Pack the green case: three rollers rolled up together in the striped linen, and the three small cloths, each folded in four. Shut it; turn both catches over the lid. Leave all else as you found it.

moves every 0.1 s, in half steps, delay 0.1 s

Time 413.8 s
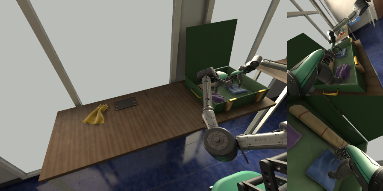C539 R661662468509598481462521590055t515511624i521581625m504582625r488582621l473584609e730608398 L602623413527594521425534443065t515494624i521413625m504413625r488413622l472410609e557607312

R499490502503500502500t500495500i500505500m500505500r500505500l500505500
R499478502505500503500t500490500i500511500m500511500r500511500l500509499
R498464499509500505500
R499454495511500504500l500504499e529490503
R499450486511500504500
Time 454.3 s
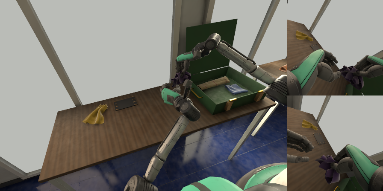C539 R541597412493600506421491560000t517539625i518554626m502548626r488547622l472549610e629587355 L529601392534521592594493466025t515472624i521433625m504432625r488433622l473430609e489630282

L509504512i500504500m500504500l500504500
L510504515t501495499m500501500
L510504515t500499500m500501500
L510502515t500495499i500502500m500501500
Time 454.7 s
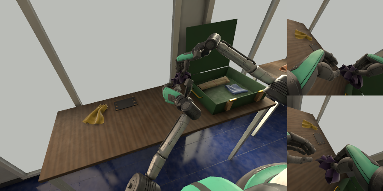C539 R541597412493600506421491560000t517539625i518554626m502548626r488547622l472549610e629587355 L530601395534521592594493466017t515468624i521436625m504435625r488436622l473434609e490630283

L508502514t501489497i500506498m500503499
L507502516t500502500i500500501m500501500
L507504516i500498501
L505504515t499508502i500497501m500499501
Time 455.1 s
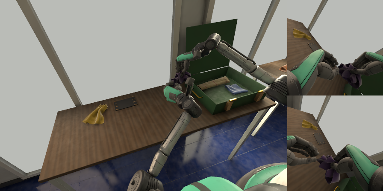C539 R541597412493600506421491560000t517539625i518554626m502548626r488547622l472549610e629587355 L532602398534521592594493466014t515467623i521438626m504437625r488436622l473434609e493629286

L505504515
L505502515
L506502513
L504502509
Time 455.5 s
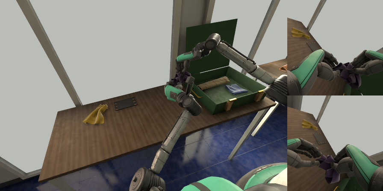C539 R541597412493600506421491560000t517539625i518554626m502548626r488547622l472549610e629587355 L533603401534521592594493466018t515470624i521437626m504436625r488436622l473434609e495629288

hold
L501500503
hold
hold
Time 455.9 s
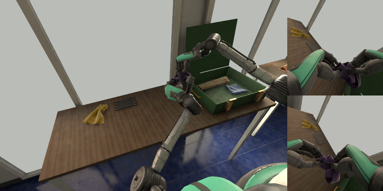C539 R541597412493600506421491560000t517539625i518554626m502548626r488547622l472549610e629587355 L534603402534521592594493466018t515470624i521437626m504436625r488436622l473434609e495629288

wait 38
Lt500497500i500503500m500503500r500504500l500503500
Lt500494500i500506500m500505500r500506500l500505500
Lm500505500r500506500
Lt500495500i500506500m500505500r500506500l500505500
Lt500496500i500506500m500505500r500506500l499505500
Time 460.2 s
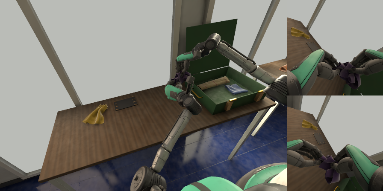C539 R541597412493600506421491560000t517539625i518554626m502548626r488547622l472549610e629587355 L534603402534521592594493466008t515465624i521442626m504441625r488442622l473439609e495629288

Lt500496500i500506500m500505500r500506500l499505500
Lt500495500i500507499m500506500r500506499l500505500
Lt500495500i500507499m500506500r500506499l500506500
Lt500493499m500506499l500506500
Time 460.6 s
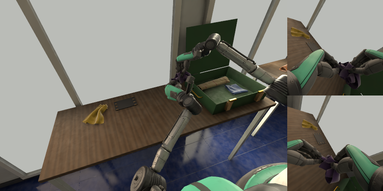C539 R541597412493600506421491560000t517539625i518554626m502548626r488547622l472549610e629587355 L534603402534521592594493466000t515462625i522448626m504448626r488450622l472445609e495629288

Lt500493499m500505499l500505500
Lt502485495i498508497m500504498
Lt503474490i498514494m501507496
Lt505466484i497518492m501509495
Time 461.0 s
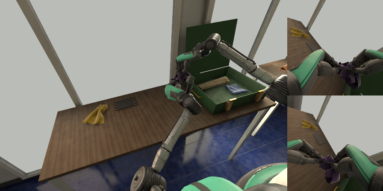C539 R541597412493600506421491560000t517539625i518554626m502548626r488547622l472549610e629587355 L534603402534521592594493466000t513461626i520450625m504451626r488453621l472451609e495629288

L503500499
hold
L504500500
L503498499
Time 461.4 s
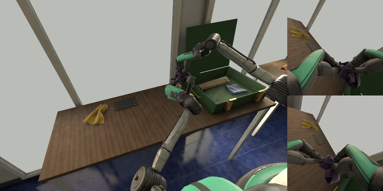C539 R541597412493600506421491560000t517539625i518554626m502548626r488547622l472549610e629587355 L534603402534521592594493466000t513459625i522453625m503451626r488453621l472451609e495629288

L503498499
L503498499
L503500499
L503500499
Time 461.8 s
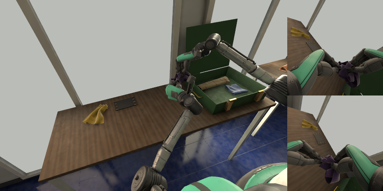C539 R541597412493600506421491560000t517539625i518554626m502548626r488547622l472549610e629587355 L535603402534521592594493466000t513459625i522453625m503451626r488453621l472451609e496629289

L503500499
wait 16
Rt502529487
Rt500519492i502488495m502498498r499507501l498506501
Rt499496499i502508500m501513500r498518502l498519502
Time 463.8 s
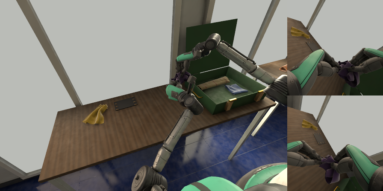C539 R541597412493600506421491560000t517539625i518554627m502548626r488547622l472549610e629587355 L535603402534521592594493466000t513459625i522453625m503451626r488453621l472451609e496629289

Rt498477500i502520499m501528500r499527501l500527500
Rt497473500i501521499m501523499r500527500l502525498
Ri501518499r501515498
Rt500492500m501508499r501507498
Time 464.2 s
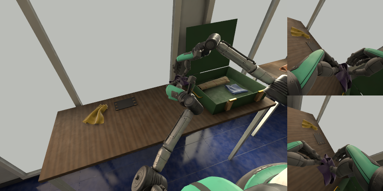C539 R541597412493600506421491560035t515522625i521571626m503572626r486573623l471575610e629587355 L535603402534521592594493466000t513459625i522453625m503451626r488453621l472451609e496629289

Ri500503500
Rm500503500
Rt500501500
hold
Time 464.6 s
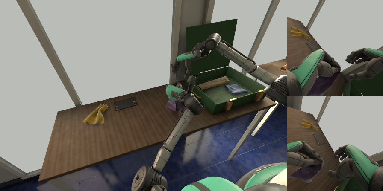C539 R541597412493600506421491560051t515514625i521579625m504579625r487580621l472582609e629587355 L535603402534521592594493466000t513459625i522453625m503451626r488453621l472451609e496629289

hold
R502498501
hold
R503496499
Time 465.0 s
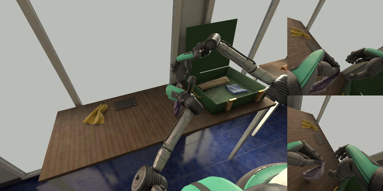C539 R541597412493600506421491560050t515514624i521579625m504579625r487580621l472582609e629587355 L535603402534521592594493466000t513459625i522453625m503451626r488453621l472451609e496629289

hold
hold
R500498500
R502498501
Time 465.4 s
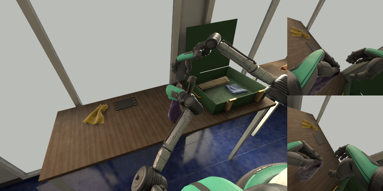C539 R541597412493600506421491560050t515514624i521579625m504579625r487580621l472582609e629587355 L535603402534521592594493466000t513459625i522453625m503451626r488453621l472451609e496629289

hold
R503498499
hold
R500498500
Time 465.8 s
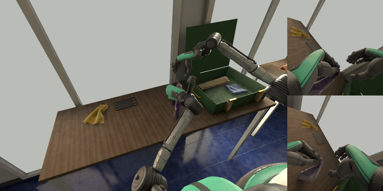C539 R542597413493600506421491560050t515514624i521579625m504579625r487580621l472582609e629587355 L535603402534521592594493466000t513459625i522453625m503451626r488453621l472451609e496629289

R500498500
hold
hold
hold
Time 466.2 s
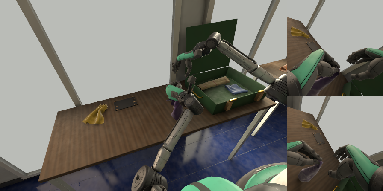C539 R542596413493600506421491560050t515514624i521579625m504579625r487580621l472582609e629587355 L535603402534521592594493466000t513459625i522453625m503451626r488453621l472451609e496629289

hold
hold
R502496501 L498498499504504505500
R505494503 L495496497507510511500
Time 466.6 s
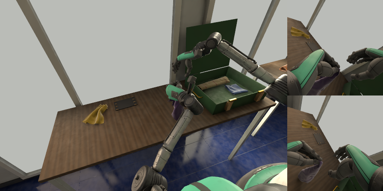C539 R542596413493600506421491560050t515514624i521579625m504579625r487580621l472582609e629587355 L535603402534521592594493466000t513459625i522453625m503451626r488453621l472451609e495629288

R509490505 L490496494511514518500
R512486507 L487494495512518523500
R515486506 L487494495513520526500
R517488507502500501500 L487494495515522527500
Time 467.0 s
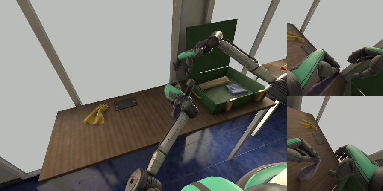C539 R544594414493600506421491560050t515514624i521579625m504579625r487580621l472582609e630586355 L533602401541519589590509457000t513459625i522453625m503451626r488453621l472451609e487627284

R520492505502500504500 L488494493515522527500
R522496501504500505500 L485492494516522525500
R522500499504500505500 L487492495516522525500
R523504497505500507500 L487494495515522527500
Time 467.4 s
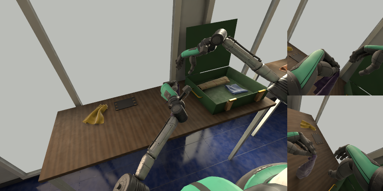C539 R547593415491599507421488560050t515514624i521579625m504579625r487580621l472582609e633587355 L531601400549519585581527447000t513459625i522453625m503450626r488453621l472451609e481624280

R521506496505500507500e536514493 L487494495515522527500
R523506497505500507500 L485492494516520528500
R521506496505500507500 L487492495516520525500
R521506496505500507500 L487492495515522527500
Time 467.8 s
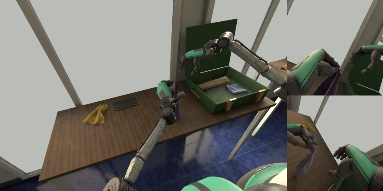C539 R551594414486598511421482559050t515514624i521579625m504579625r487580621l472582609e639589353 L529600399558521579565547440000t513458625i522453625m503450626r488453621l472451609e473621276

R521506496505500507500 L487492495515522527500
R523506497505500507500 L485492494515522527500
R521506496505498507500 L488492493516522525500t506470486
R521506496506498506500 L489492496516520525500
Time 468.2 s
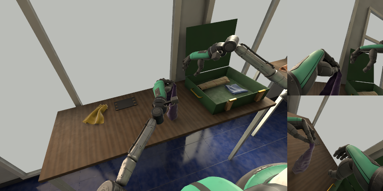C539 R555595414481597515423476559050t515514624i521579625m504579625r487580621l472582609e646593351 L527599398565524572546564438000t512458625i522453625m503450626r488453621l472451609e470618274

R521506496505500507500 L491492495515520527500
R521508496505500507500 L489492496515522527500
R519510495505500507500 L487492495515522527500
R517512491505500507500 L487492495516522525500
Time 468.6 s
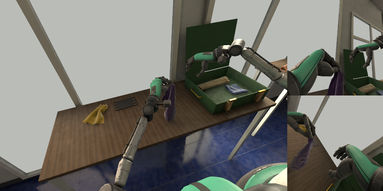C539 R560597413475595519424469557050t515514624i521579625m504579625r487580621l472582609e653597348 L524597396570531564521578441000t512457624i522453625m503450626r488453621l472451609e472621273

R513514489505500507500 L487492495516520525500
R509516489507500508500 L490492494516522525500
R502518488505500507500 L490490494515522527500
R500516488505500507500 L489490496514520524500
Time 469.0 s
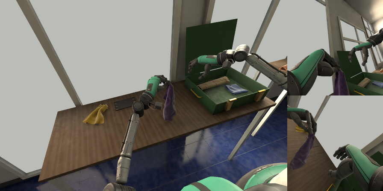C539 R562599411471593522425463556050t515514624i521579625m504579625r487580621l472582609e657599345 L522597395573536558501585447000t512457624i522453625m503450626r488453621l472451609e474621275

R498510492 L492492498509512517500
hold
hold
hold
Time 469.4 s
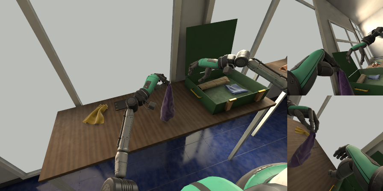C539 R561602410468591524427460555050t515514624i521579625m504579625r487580621l472582609e659601343 L521595394573541554486587453000t512457624i522453625m503450626r488453621l472451609e473619278

hold
hold
R500506496502500501500 L497496498506508510500
R499512490504500505500 L491492495510516522500
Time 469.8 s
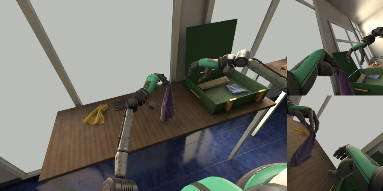C539 R561602410468592524427460555050t515514624i521579625m504579625r487580621l472582609e659601343 L521595394573541554486587453000t512457624i522453625m503450626r488453621l472451609e473619278

R498518487504500505500 L487488495513518530500
R498518487503500506500 L486486497509516533500
R498518487503500506500 L485480498502510533500
R498516487506500506500 L483478502495500534500
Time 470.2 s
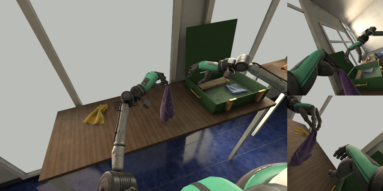C539 R561605408465590526428456554050t515514624i521579625m504579625r487580621l472582609e662604340 L519594393570551550466586462000t512457624i522453625m503450626r488453621l472451609e472614282

R496516486506500506500 L486476504488490530500
R496518486506500506500 L488476505483482525500e462438494
R498518487503500506500 L490476506483478522500
R498518487503500506500 L489478507482474520500
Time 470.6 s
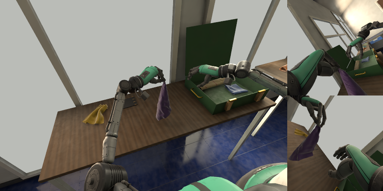C539 R560609405461587530430450552050t515514624i521579625m504579625r487580621l472582609e665607337 L515590394553569548451572451000t512457624i523453625m503450627r488453621l472451609e464600283

R498518487503500506500 L490482506481472517500
R498518487506500506500 L492484507483470513500
R498516487506500506500 L492484507484468512500
R498518487504500505500 L494486506486466508500
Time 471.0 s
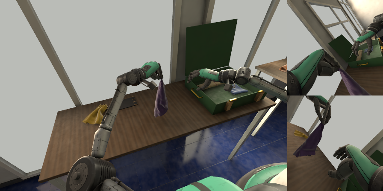C539 R560612403457585532432447551050t515514624i521579625m504579625r487580621l472582609e666609334 L513587396538579548453561436000t512457624i523453625m503450627r488453621l472451609e460592282

R498518487503500506500 L494488506487466506500
R498518487503500506500 L497490505487466506500
R498516487505500507500 L496490507488466505500
R498516487506500506500 L496490507488464505500e504474514
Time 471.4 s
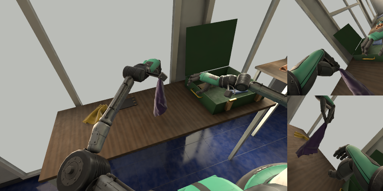C539 R559616400453581535435442549050t515514624i521579625m504579625r487580621l472582609e668612330 L511585397521586547469551420000t513457624i523452625m503450627r488453621l472451609e459584283

R498518487506500506500 L498492508489464503500
R496518486504500505500 L499490506489464503500
R496518486503500506500 L499492506489464503500
R498518487503500506500 L498490508491464504500
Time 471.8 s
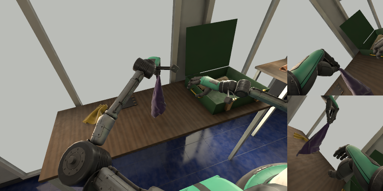C539 R558618398450578537437438547050t515514624i521579625m504579625r487580621l472582609e669614328 L510584398509589544487545412000t513457624i523452625m503450627r488453621l472451609e460581286

R499516490504500505500 L496494507491466504500
R498514492504500505500 L497494505492472502500
R498510492 L498496503494478503500
R497508494502500504500 L498496503496484502500
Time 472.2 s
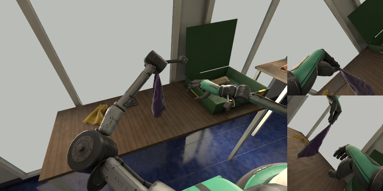C539 R558622396447575540440434545050t515514624i521579625m504579625r487580621l472582609e669618324 L508582400498592539509539408000t513456624i523452625m503450627r488453621l472451609e465577293

R499502497
hold
hold
hold
